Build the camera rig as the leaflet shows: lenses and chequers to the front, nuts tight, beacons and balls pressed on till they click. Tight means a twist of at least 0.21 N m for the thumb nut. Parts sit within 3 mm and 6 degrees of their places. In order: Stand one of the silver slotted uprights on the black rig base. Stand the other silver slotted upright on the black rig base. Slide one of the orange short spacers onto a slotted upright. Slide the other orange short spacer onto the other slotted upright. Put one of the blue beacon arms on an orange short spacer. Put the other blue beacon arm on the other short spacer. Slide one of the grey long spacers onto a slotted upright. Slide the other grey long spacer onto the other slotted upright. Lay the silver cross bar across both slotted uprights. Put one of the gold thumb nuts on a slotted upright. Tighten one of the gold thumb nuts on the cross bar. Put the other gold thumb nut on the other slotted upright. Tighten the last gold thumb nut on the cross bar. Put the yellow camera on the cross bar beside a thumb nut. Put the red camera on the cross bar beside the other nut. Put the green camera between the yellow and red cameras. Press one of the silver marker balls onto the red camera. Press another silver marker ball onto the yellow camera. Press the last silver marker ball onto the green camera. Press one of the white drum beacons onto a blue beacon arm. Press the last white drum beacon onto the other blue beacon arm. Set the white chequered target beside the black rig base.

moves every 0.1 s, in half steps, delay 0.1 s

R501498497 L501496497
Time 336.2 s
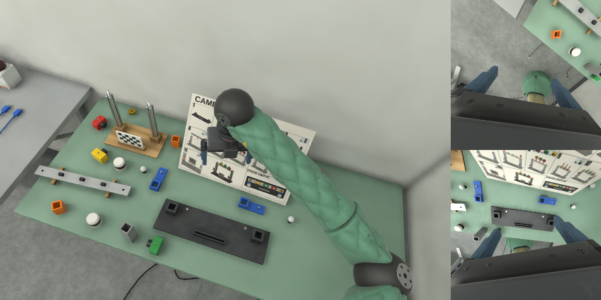C556 R512675352500600500600500508110e599669276 L351677312500600500600500508110e273674227

R501492497 L501492497
R501478497e492486507 L501478497e507488510
R501462497e492468507 L501462497e507470508
R501448497e492454507 L501448497e507456510
R503442495e490454507 L501442496e508456512
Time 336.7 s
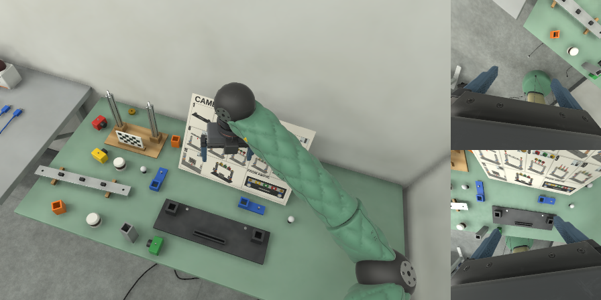C556 R512670353500600500600500508110e599665276 L351672312500600500600500508110e273670227

R501440497e490452509 L501440497e509456514
R502448499e490454507 L502446499e508456512
R502458499e492460507 L502456499e507460508
R501468497e493466504 L501468497e506466505
hold
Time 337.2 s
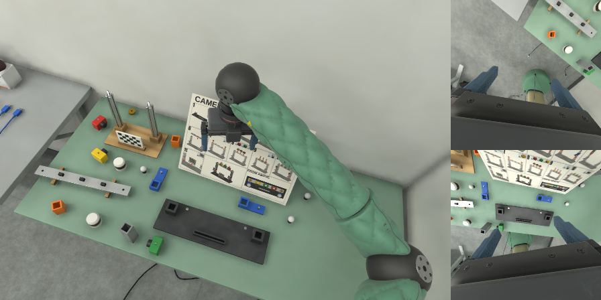C556 R512658353500600500600500508110e599653276 L351660312500600500600500508110e273657228

hold
hold
L502494499
hold
B500501499
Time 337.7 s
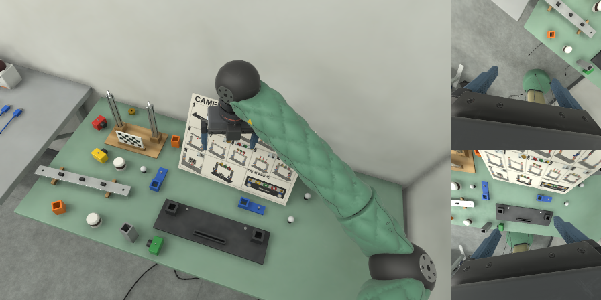C556 R512656352500600500600500508110e599650276 L351659312500600500600500508110e273655227

B502506494
B505516485
B509527475
B513536467
B516544459
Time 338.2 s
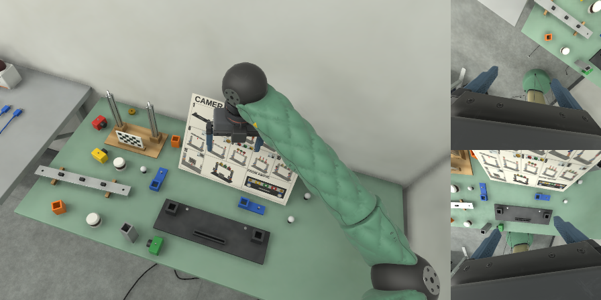C556 R515656351500600500600500502110e598650271 L352658319500600500600500502110e270655236

B518550453
B520554449
B521556447
B520555448
B520553449
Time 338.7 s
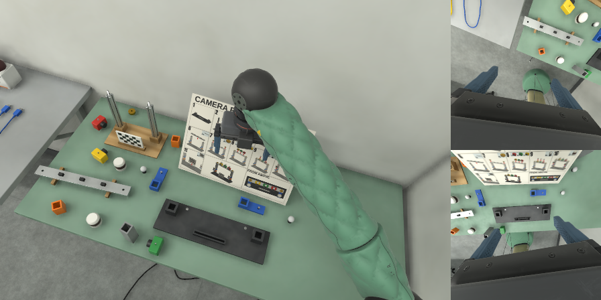C556 R519656347500600500599500487110e590650254 L354659341500600500599500487110e261655274

B518548454
B515541461
B511534469
B507523480
B504512488
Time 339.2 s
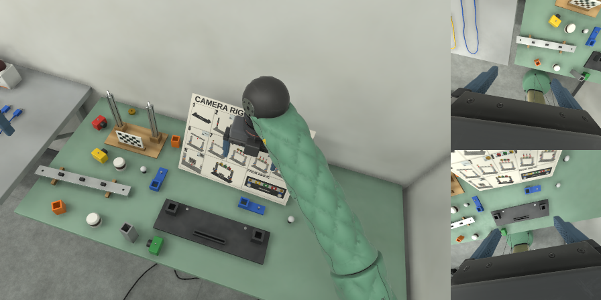C556 R525656342500600500596500471110e580650239 L360659363500600500596500471110e258655309

hold
hold
hold
hold
hold
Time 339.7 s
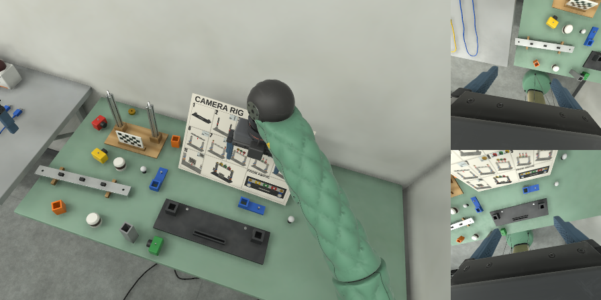C556 R526656341500600500595500470110e579650237 L362658363500600500595500470110e258655314

hold
hold
hold
L511500507502500499460e512490513
L521508521502500499460e514478519
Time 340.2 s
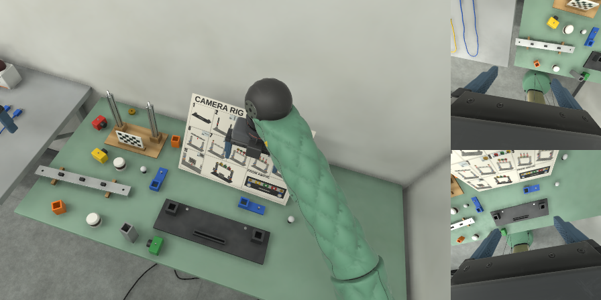C556 R526656341500600500595500470110e578650237 L362659364500600500595500470110e258655314

L537516543504500499460e524466528
L550524560506500498460e535456537
L561528575508500498462e545454544
L565532580510498497500e559476548
L570532583510498497500e573504551
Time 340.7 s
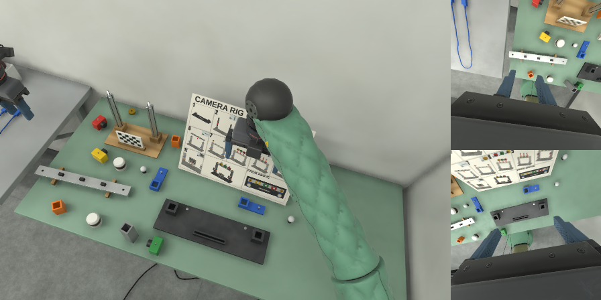C556 R526656341500600500595500470110e579650237 L373665379501600504595500470042e263645320

L571534585510500497500
L569534585510500497500
L568534583511500496500
L568534583511500496500
L571534585510500497500e593514542
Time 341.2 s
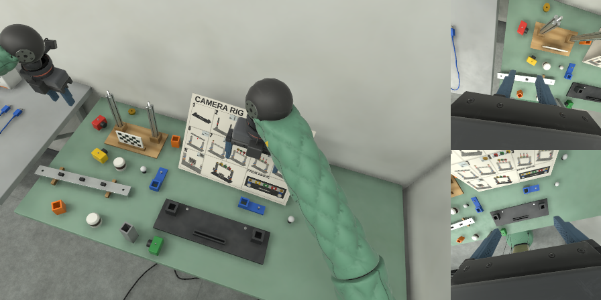C556 R526656341500600500595500470110e579650237 L389674399503599510596500471042e280647331

L571534585510498497500
L568534583510498497500
L561536575510500497500
L551536562510500497500
L533532540
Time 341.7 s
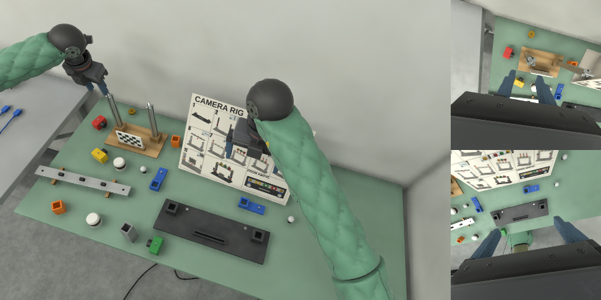C556 R526656341500600500595500470110e579650237 L408685423505598517596500471042e301650340

L517524522
L506514511
L501506502502500499500
hold
hold
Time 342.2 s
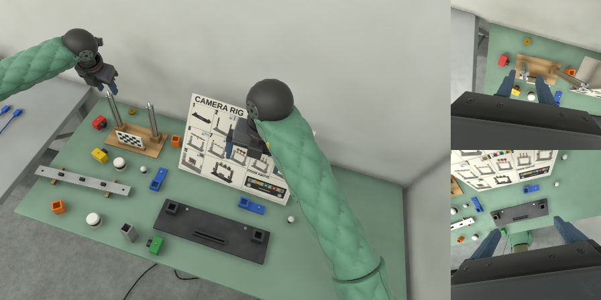C556 R526656341500600500595500470110e579650237 L412690427506598520596500471042e307653341

R497498499
hold
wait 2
L497496497
L495494497
hold
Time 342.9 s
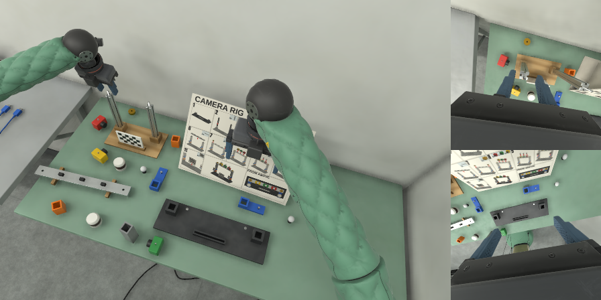C556 R526656341500600500595500470110e579650237 L412690427506598520596500471042e307653341

L497496497
hold
hold
L497506499500498500500
L498520501
L498534501500498500500e517514501
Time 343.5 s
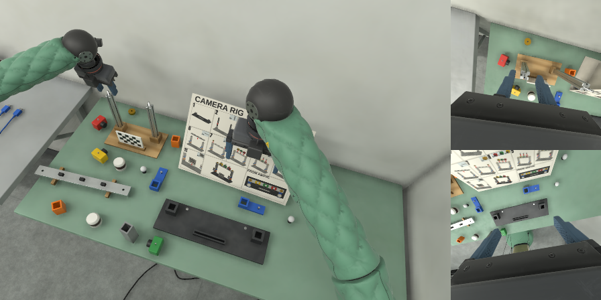C556 R526656341500600500595500470110e579650237 L411691427506598520596500472042e307653341

L497540499502498499500
L497542499502498499500
L499542498
L499530498
L497518499
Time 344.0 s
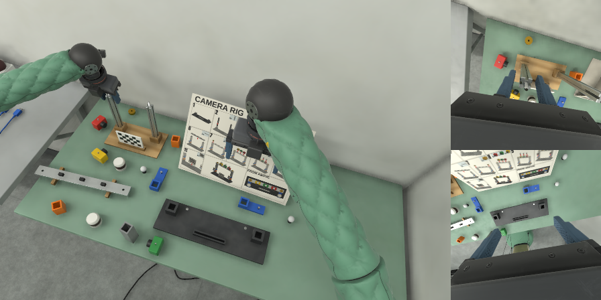C556 R526656341500600500595500470110e579650237 L412702427505598520596500473042e307657340

hold
hold
L499496498500500500467
hold
hold
hold
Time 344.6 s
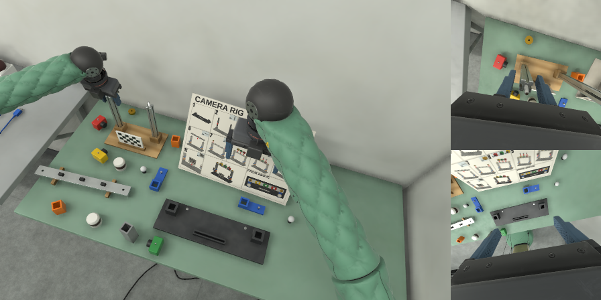C556 R526656341500600500595500470110e579650237 L412703428505598520596500473040e307659340

hold
hold
L497496497
L497486497
L499472498
L499452498
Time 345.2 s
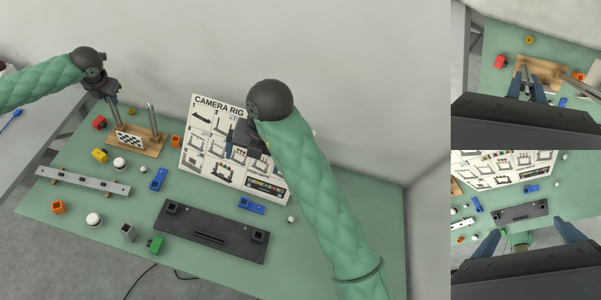C556 R526656341500600500595500470110e579650237 L411703427505598520596500473019e307659340

L502436493
L509426482e518472511
L518424469e521470512
L531428452
L542440434
